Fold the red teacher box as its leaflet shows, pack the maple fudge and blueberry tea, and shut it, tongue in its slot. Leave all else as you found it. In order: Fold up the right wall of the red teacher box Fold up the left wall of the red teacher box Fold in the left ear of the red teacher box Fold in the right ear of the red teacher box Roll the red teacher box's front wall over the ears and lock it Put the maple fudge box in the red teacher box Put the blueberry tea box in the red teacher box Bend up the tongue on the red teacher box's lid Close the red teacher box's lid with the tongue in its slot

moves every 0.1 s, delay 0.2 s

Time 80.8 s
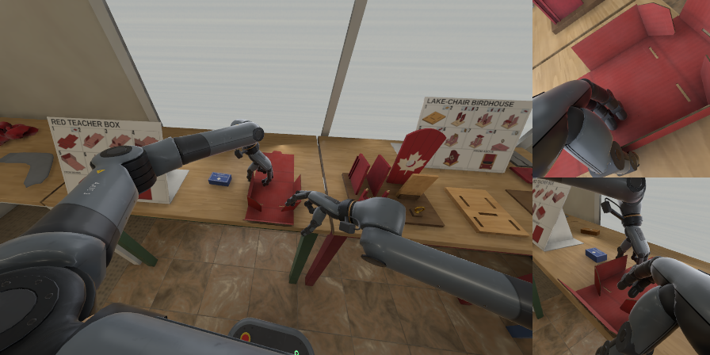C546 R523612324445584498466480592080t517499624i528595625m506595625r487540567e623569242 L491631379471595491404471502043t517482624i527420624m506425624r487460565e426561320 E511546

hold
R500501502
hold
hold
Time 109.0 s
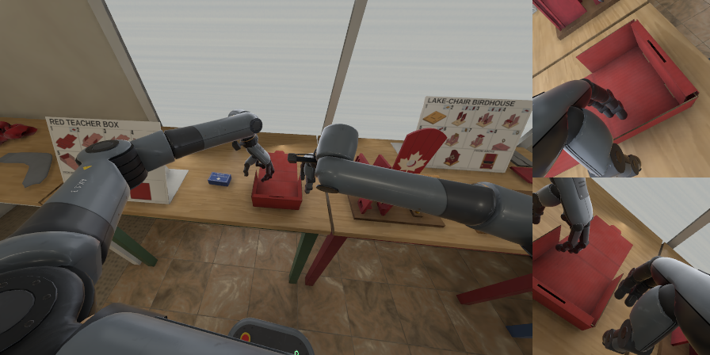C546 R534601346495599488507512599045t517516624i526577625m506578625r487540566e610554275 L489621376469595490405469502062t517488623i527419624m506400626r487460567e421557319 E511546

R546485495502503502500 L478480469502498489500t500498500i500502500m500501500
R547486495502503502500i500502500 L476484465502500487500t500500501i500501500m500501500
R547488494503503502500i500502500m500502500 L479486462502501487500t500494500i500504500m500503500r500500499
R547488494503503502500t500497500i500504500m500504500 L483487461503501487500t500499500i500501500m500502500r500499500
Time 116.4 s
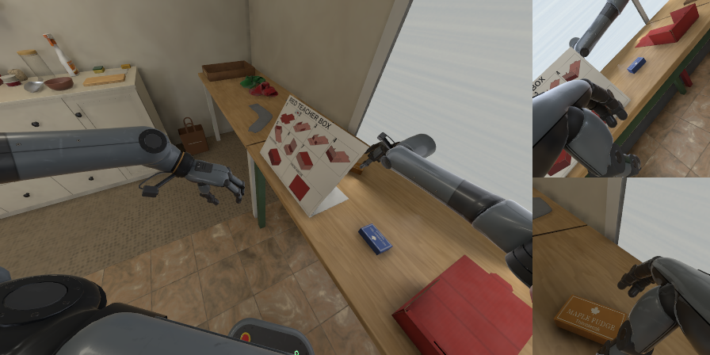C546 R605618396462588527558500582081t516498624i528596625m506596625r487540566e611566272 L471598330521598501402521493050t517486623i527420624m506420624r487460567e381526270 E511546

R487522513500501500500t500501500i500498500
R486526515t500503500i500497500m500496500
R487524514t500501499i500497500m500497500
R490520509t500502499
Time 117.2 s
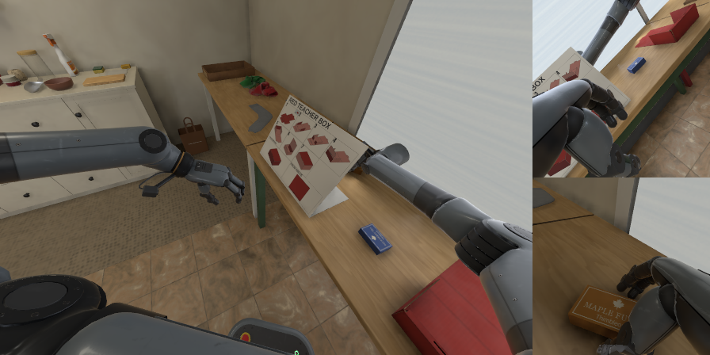C546 R598632403462588527558500581071t517503624i528590625m506591625r487540566e599573280 L471598329521598501402521493050t517486623i527420624m506420624r487460567e381526270 E511546

Rt500501500i500499500m500499500
Rt500503500m500498500
Rt500509500i500495500m500495499r500500498
Rt500516500i499492500m500491499r500500497
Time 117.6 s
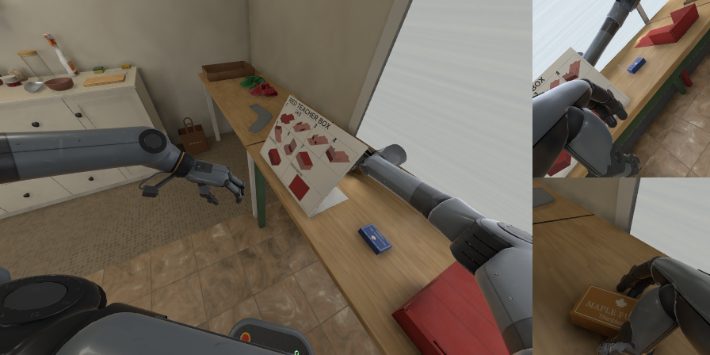C546 R597633403462588528559500581070t517504624i527590625m506590625r487540567e599574281 L471598330521598501402521493050t517486623i527420624m506420624r487460567e381526270 E511546

Rt501516499i499491500m500491499
Rt500496500i500501500m500501501r500500501
Rm500504501r500500503
Rt500490500m500505501
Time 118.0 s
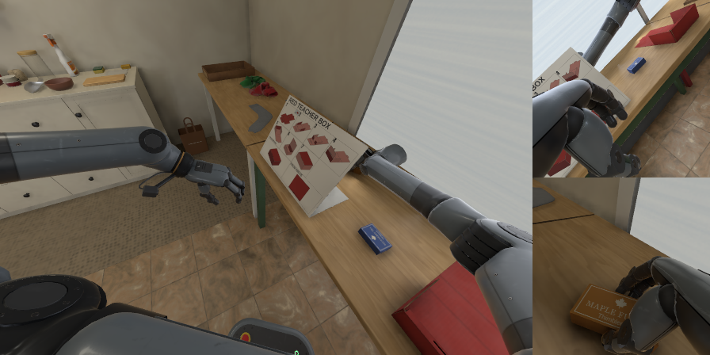C546 R597633403462589527558500581049t517516624i527582625m506582624r487540564e599574281 L471598330521598501402521493050t517486623i527420624m506420624r487460567e381526270 E511546

Rt500496500m500502500
hold
Rt500503500i500497500m500498500
Rt500504500i500498500r500500499
Rt500513499i500494500m500493499r500500498
Rt501523497i499489499m500488498r500500497
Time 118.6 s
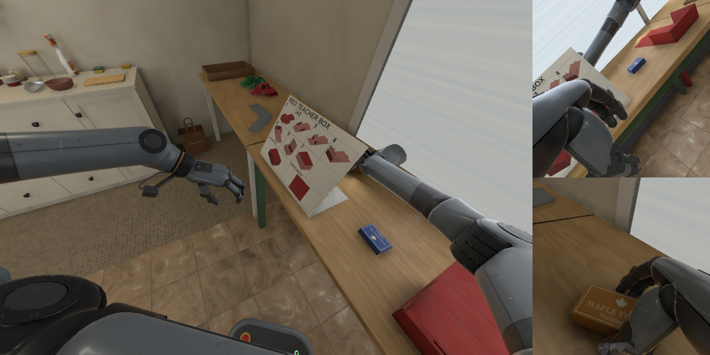C546 R597633403462588528559500581062t517507624i527586625m506586625r487540567e599574281 L471598330521598501402521493050t517486623i527420624m506420624r487460567e381526270 E511546

Rt500499500i500499500m500499500r500500501
Rt500493500i500503500m500503500
R500501499t500495500i500501500m500501500
Rt500498500i500499500m500499500
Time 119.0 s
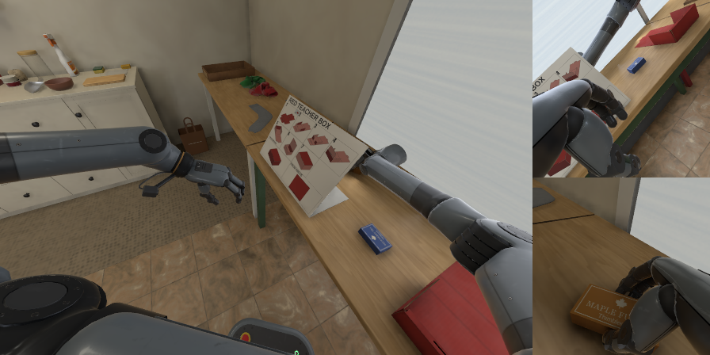C546 R597633403463589528558500581048t517516623i527581625m506581624r487540565e599574281 L471598330521598501402521493050t517486623i527420624m506420624r487460567e381526270 E511546

Rt500501500
Rt500503500i500499500m500500501
Rt500505500i500498500m500498500
Rt501514499i500493500m500494499r500501498
Rt501524496i499488499m500488497r500500497
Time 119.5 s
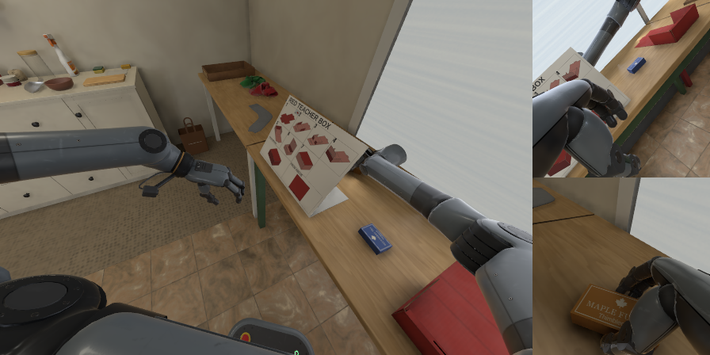C546 R597633403462588528559500581053t517512624i527582625m506583625r487540567e599574281 L471598330521598501402521493050t517486623i527420624m506420624r487460567e381526270 E511546

Rt501523495i499488498
Rt501516497i499490499m500491498r500500497
Rt501517497i499490499m500490499r500500497
Rt502524495i499487499m500487498r500500497
Rr500500497
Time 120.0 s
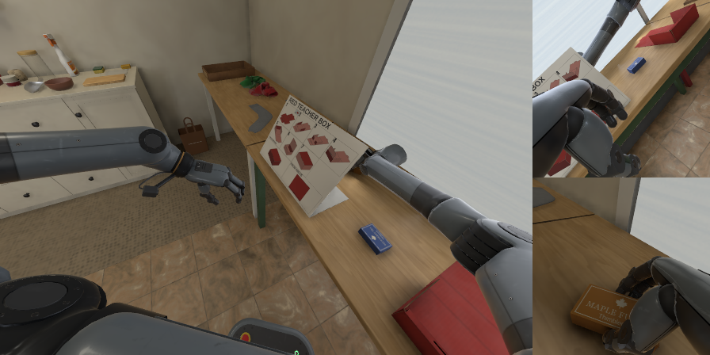C546 R597633403462589527558500581047t517517623i527580625m506580624r487540564e599574281 L471598330521598501402521493050t517486623i527420624m506420624r487460567e381526270 E511546

Rt502523495i499487498m500488497r500500497
R501498499t502522495i499488498
R504483496t502521496m500489498r500501497
R508464491t502520496i499490499m500490498e522483487
R512455484501498500500r500501498e529478481
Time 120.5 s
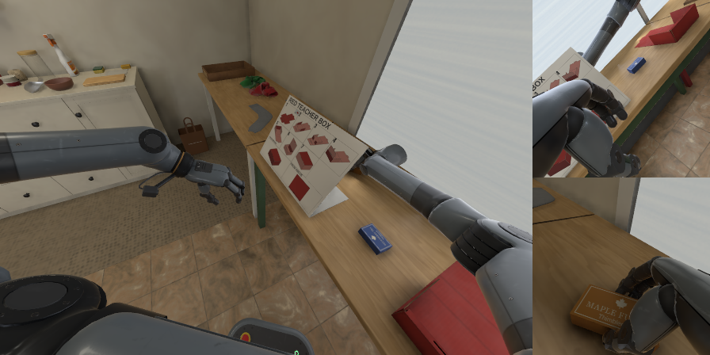C546 R597633403462588527559500581046t517517623i526579625m506580624r487541560e599574280 L471598330521598501402521493050t517486623i527420624m506420624r487460567e381526270 E511546

R514458477501496500500t502519497i499491499m500491498r500501499e530478476
R513465471500494501500t502518497r500501499
R510470466500493501500t502517497m500492498r500501499
R506477461499492500500i499491499
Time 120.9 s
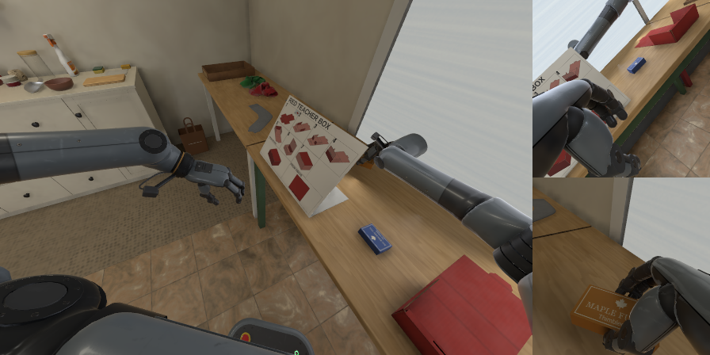C546 R602617397462588527557499582046t517516623i527579625m506580624r487542557e610566273 L471599330521598501402521493050t517486623i527420624m506420624r487460567e381526270 E511546

R502480458499491500500
R499483455500491500500
R498486457500492500500
R498491473499494501500
